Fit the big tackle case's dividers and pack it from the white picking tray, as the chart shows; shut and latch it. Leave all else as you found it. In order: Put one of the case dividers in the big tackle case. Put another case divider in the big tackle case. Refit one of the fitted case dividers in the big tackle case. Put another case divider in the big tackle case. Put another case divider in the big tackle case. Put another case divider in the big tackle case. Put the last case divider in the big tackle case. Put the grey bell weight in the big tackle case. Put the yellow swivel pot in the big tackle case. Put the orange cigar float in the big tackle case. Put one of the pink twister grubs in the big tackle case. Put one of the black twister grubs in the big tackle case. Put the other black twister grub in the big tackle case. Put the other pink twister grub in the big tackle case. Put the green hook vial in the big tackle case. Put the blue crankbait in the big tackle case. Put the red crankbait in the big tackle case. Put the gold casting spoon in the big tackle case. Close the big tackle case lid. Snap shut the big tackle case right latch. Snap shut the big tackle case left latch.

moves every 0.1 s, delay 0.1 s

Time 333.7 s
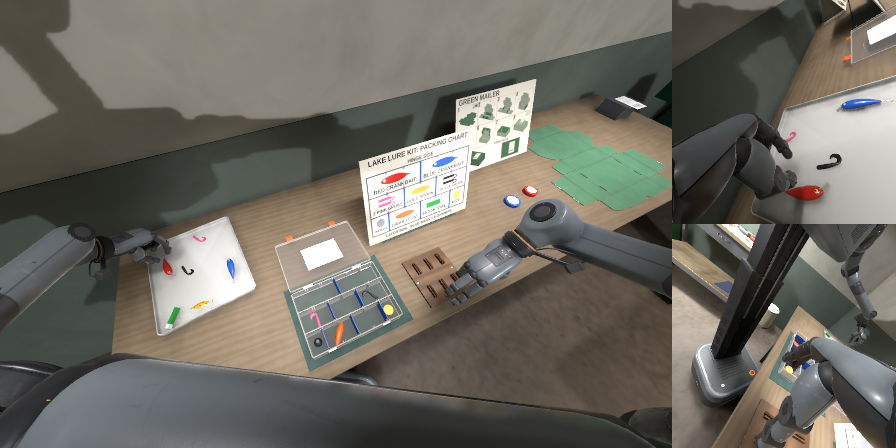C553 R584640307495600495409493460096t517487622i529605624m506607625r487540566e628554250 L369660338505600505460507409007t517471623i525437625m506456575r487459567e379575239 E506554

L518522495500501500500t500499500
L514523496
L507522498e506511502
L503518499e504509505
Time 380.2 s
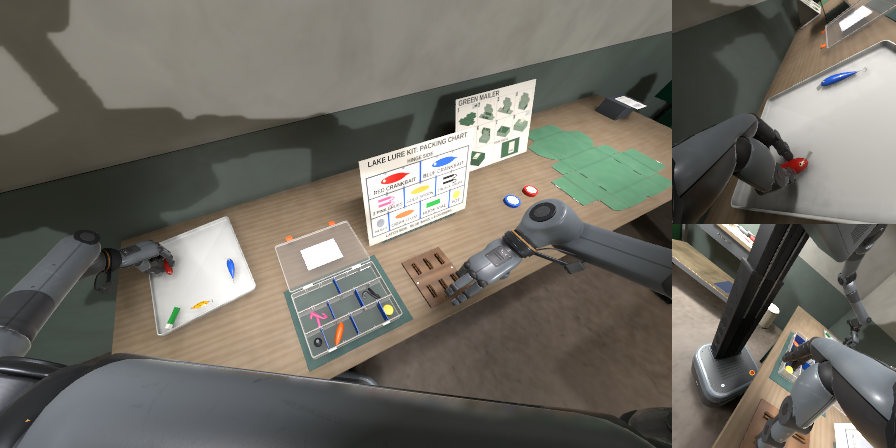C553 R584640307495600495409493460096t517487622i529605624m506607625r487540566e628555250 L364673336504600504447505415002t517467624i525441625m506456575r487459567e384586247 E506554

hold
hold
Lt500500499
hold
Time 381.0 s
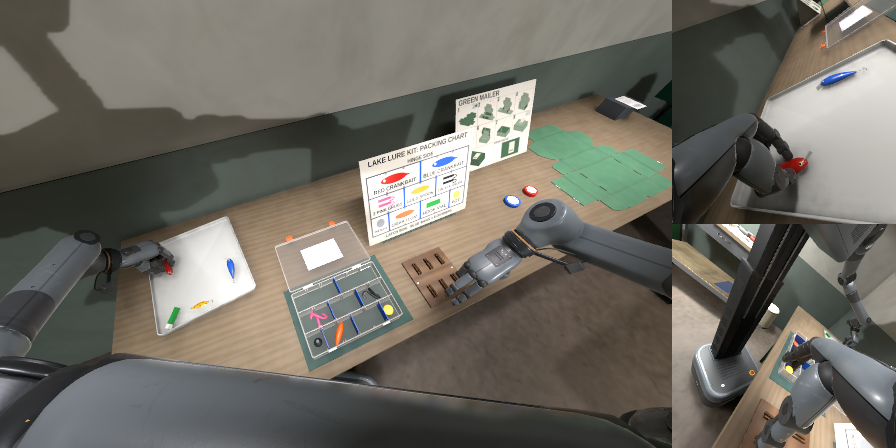C553 R584640307495600495409493460096t517487622i529605624m506607625r487540566e628555250 L364673336504600504447505415002t517467623i525440624m506456575r487459567e384586247 E506554

L506500503m500500497r500500497
L508500505i500502499
L508500505m500500498
L507499505r500500499
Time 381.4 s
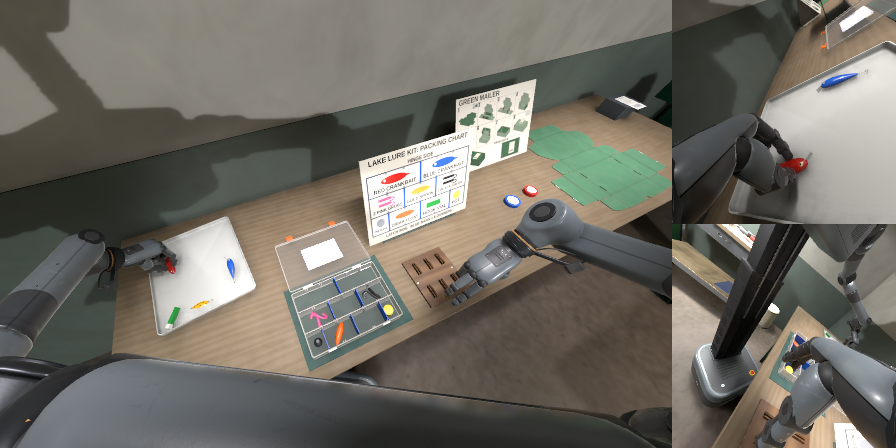C553 R584640307495600495409493460096t517487622i529605624m506607625r487540566e628555250 L366673337504600504447505415001t516466623i525441624m506456571r487459563e385586247 E506554

L504494503
L501490501
L500492499
L500497500
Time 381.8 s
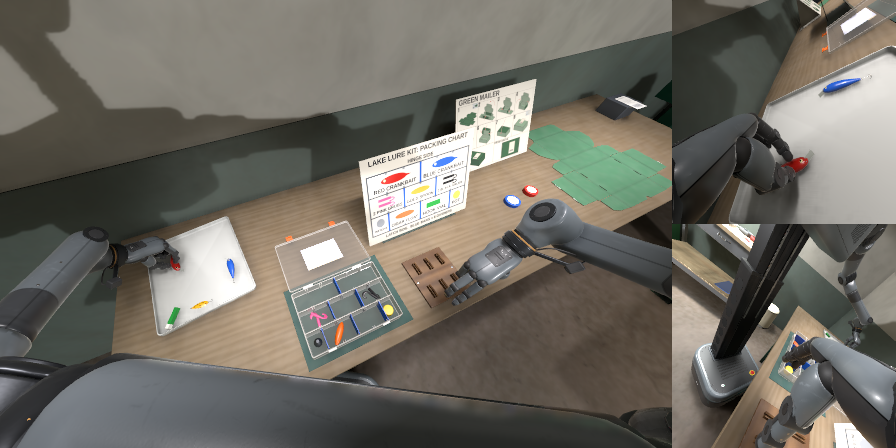C553 R584640307495600495409493460096t517487622i529605624m506607625r487540566e628554250 L368671338504600504447505415000t517464623i525442624m506456570r487459562e384585246 E506554

Lt500503500i500499501m500500505r500500504
hold
Li500499501
hold
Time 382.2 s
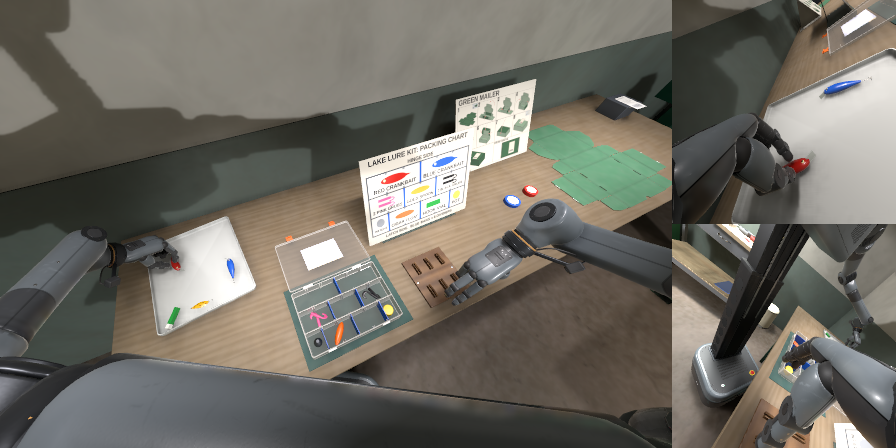C553 R584640307495600495409493460096t517487622i529605624m506607625r487540566e628554250 L368670338504600504447505415001t517466623i525441624m506456574r487460565e384585246 E506554

hold
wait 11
L505488499500497500500
L511479498500493500500i500499500
L514481497499484500500
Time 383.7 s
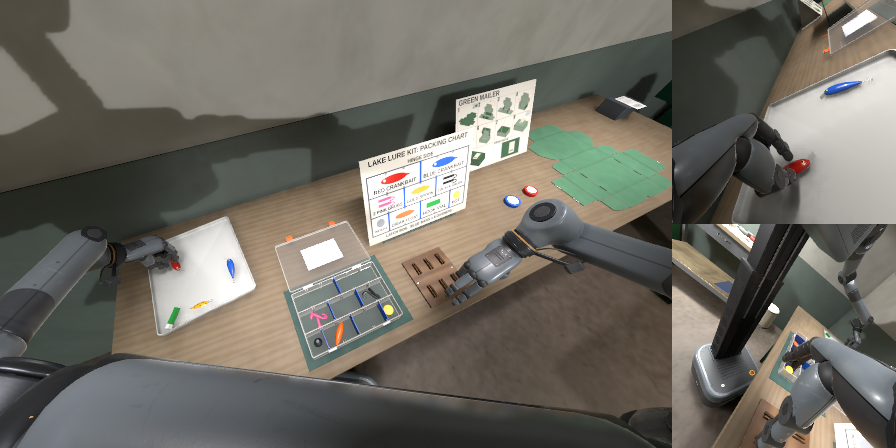C553 R585640307495600495409493460096t517487622i529605624m506607625r487540566e628554250 L369669338504600504449505414002t516467623i525441625m506456575r487459566e383584244 E506554

L516488497499476500500
L517493498500473500500e500494474
L518495499500473500500e513518472
L518496499500472500500e526538471
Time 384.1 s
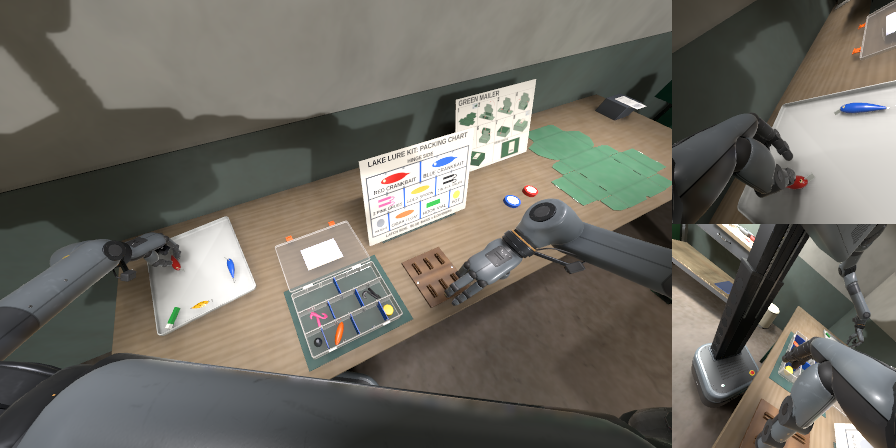C553 R584640307495600495409493460096t517487622i529605624m506607625r487540566e628555250 L375663337502600504476504403002t517467623i525440625m506456575r487459566e380577234 E506554

L518496499501470500500e539550475
L518497498500468500500
L518497498500467501500
L518497498499467501500
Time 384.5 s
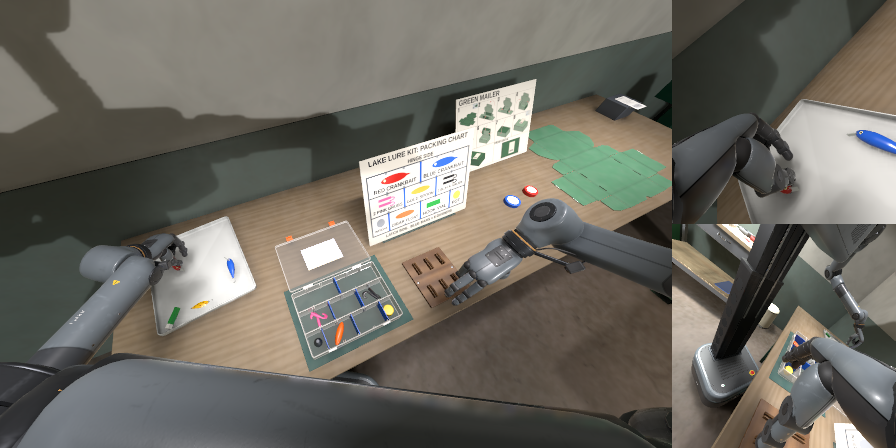C553 R585640307495600495409494460096t517487622i529605624m506607625r487540566e628554250 L383661337501600504519504402002t517467623i525440625m506456575r487459566e395595224 E506554

L518498498499467500500
L519499498499468500500
L520500497499468500500
L520499497499468500500
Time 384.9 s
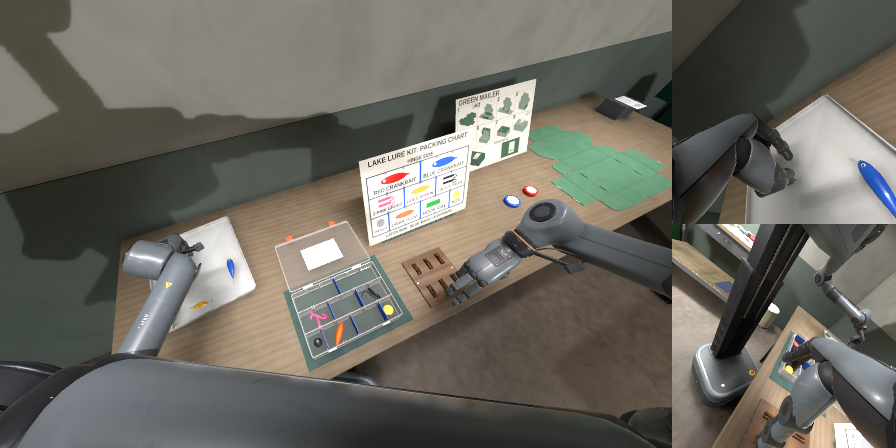C553 R584640307495600495409494459096t517487622i529605624m506607625r487540566e628554250 L391659336499600504562504421002t517467623i525440625m506456575r487459566e415611225 E506554

L520499498498468499500e532516523
L521500498498468499500e522511525
L521500498498468499500e511506526
L520499498498468499500e506504528
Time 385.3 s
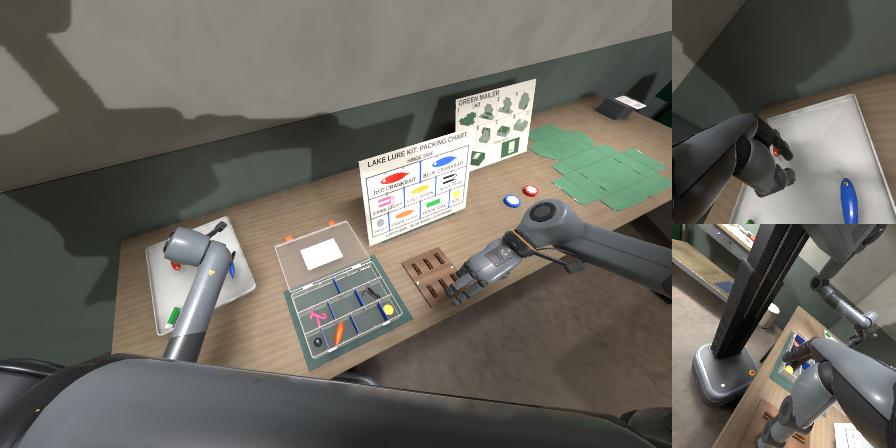C553 R584640307495600495409493459096t517487622i529605624m506607625r487540566e627554250 L399658335498600503591503458002t517467623i525440625m506456575r487459566e428617233 E506554

L520499498498468499500e505503530
L521499497498468499500e514504531
L521499497498468498500e524504531
L521500498499468498500
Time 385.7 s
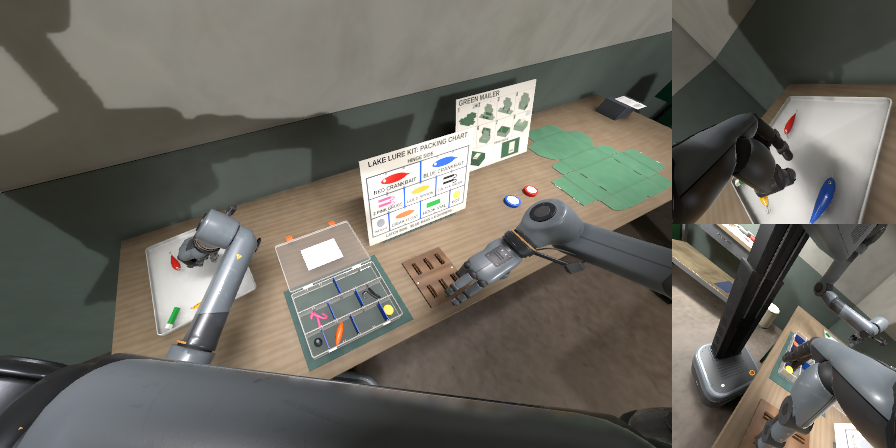C553 R584640307495600495409494459096t517487622i529605624m506607625r487540566e628554250 L408657334498600502600502504002t517467623i525440625m506456575r487459566e432619245 E506554

L521500498499468498500
L520502498499470498500e541497528
L519506498499475499500e546495524
L516510498498483499500e535495517
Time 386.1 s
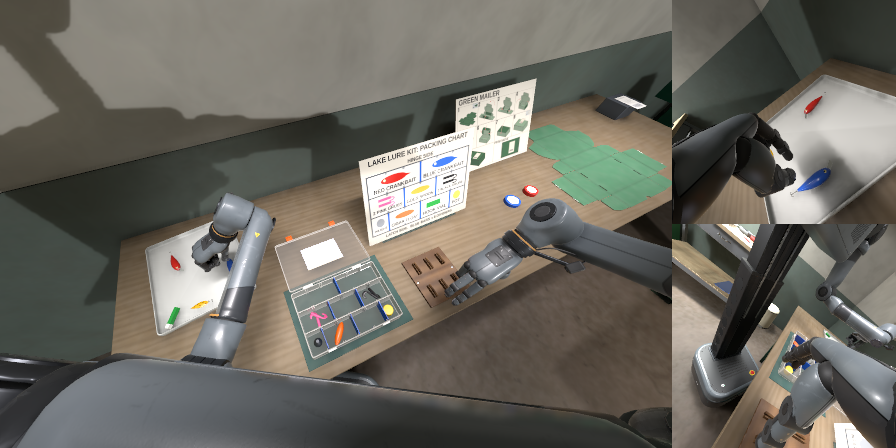C553 R584640307495600495409494460096t517487622i529605624m506607625r487540566e628554250 L416657333499600502588500548002t517467623i525440625m506456575r487459566e446619256 E506554

L509512498499492500500e514497508
L502511499e499500501
L499510499500500500500e494501499
L499507500e494501500
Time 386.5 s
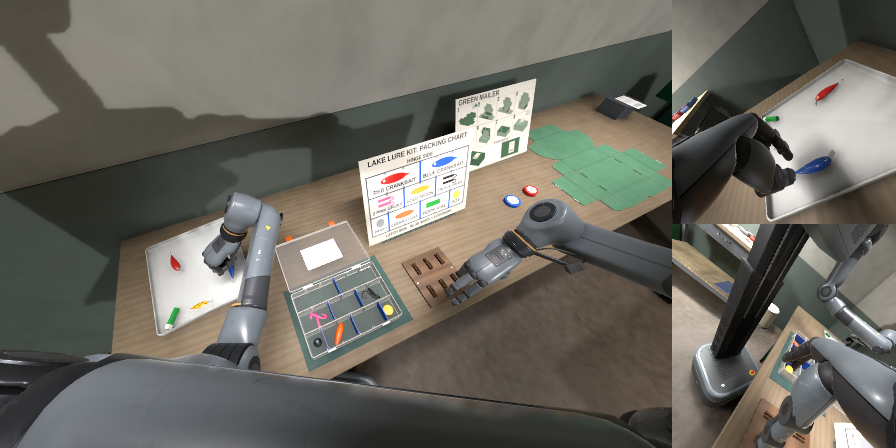C553 R584640307495600495409493460096t517487622i529605624m506607625r487540566e627554250 L420662333499600500579500561002t517467623i525440625m506456575r487459566e454618260 E506554

hold
hold
hold
hold
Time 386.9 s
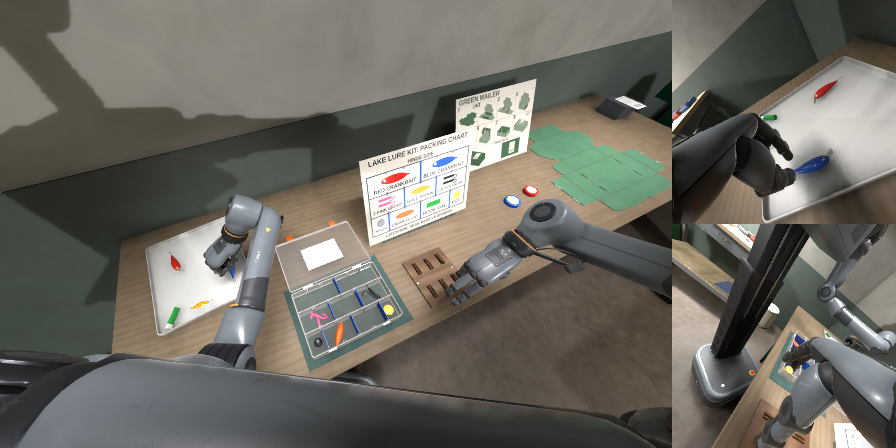C553 R584640307495600495409493460096t517487622i529605624m506607625r487540566e628554250 L420663333500600500579500561002t517467623i525440625m506456575r487459566e453618260 E506554

hold
hold
hold
hold
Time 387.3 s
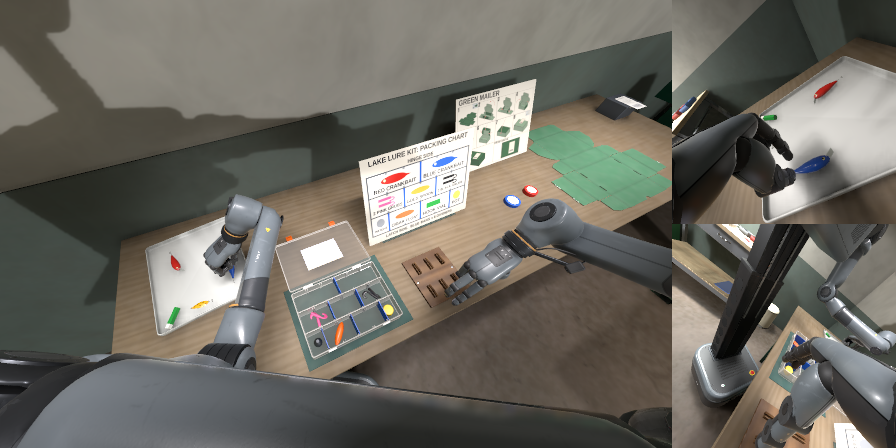C553 R584640307495600495409493460096t517487622i529605624m506607625r487540566e628554250 L420663333500600500579500561002t517467623i525440625m506456575r487459566e453618260 E506554

hold
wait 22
L500498500
L501497498
L506498492
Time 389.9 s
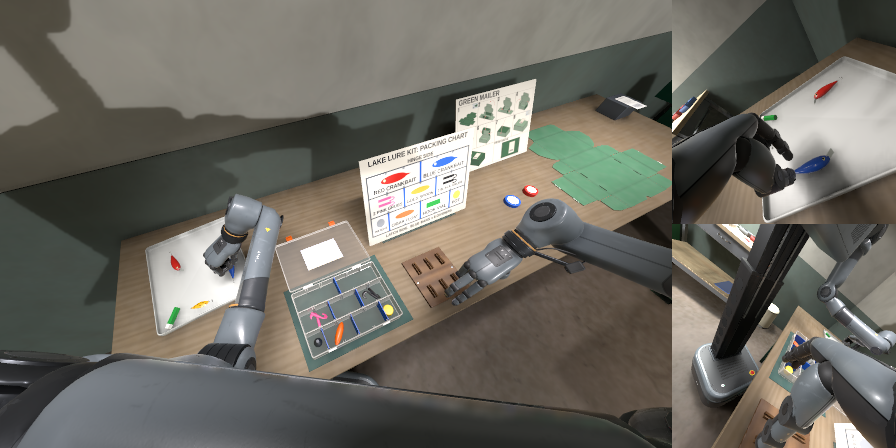C553 R584640307495600495409493460096t517487622i529605624m506607625r487540566e628554250 L420663333500600500579500561002t517467623i525440625m506456575r487459566e453618260 E506554

L511500485
L513501482
L513502482
L510502486
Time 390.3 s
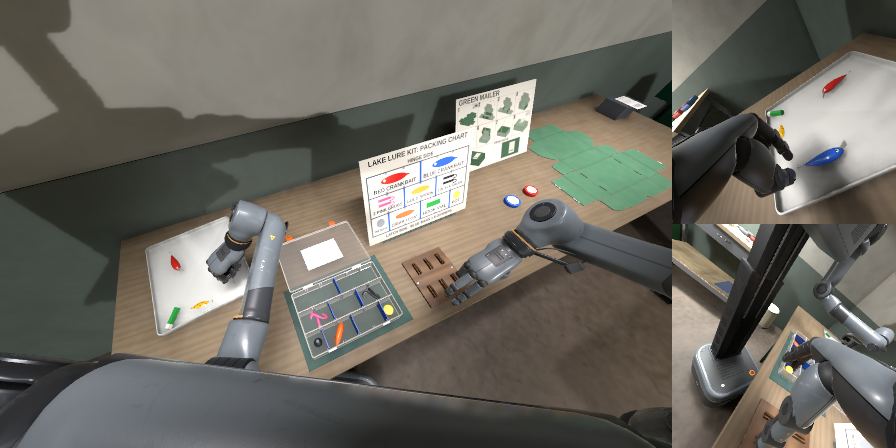C553 R584640307495600495409493460096t517487622i529605624m506607625r487540566e628554250 L424663327500600501579500561002t517467623i525440625m506456575r487459566e456619255 E506554

L507502491
L504501496
hold
hold
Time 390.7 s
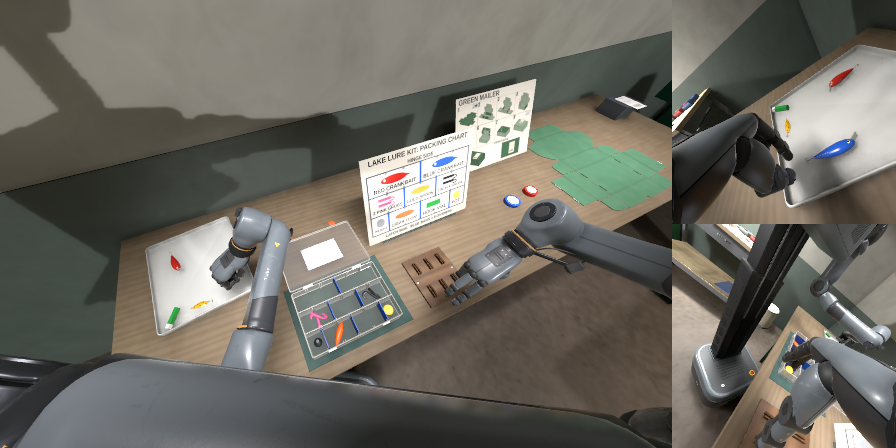C553 R584640307495600495409493459096t517487622i529605624m506607625r487540566e628554250 L427663323500600500579500561002t517467623i525440625m506456575r487459566e458619250 E506554

hold
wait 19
L493503509499497501500t500501501
L486506519499495503500t501498500i500503499m500500499r500500499
L481508526498494503500t500499500i500501500m500501500r500500501
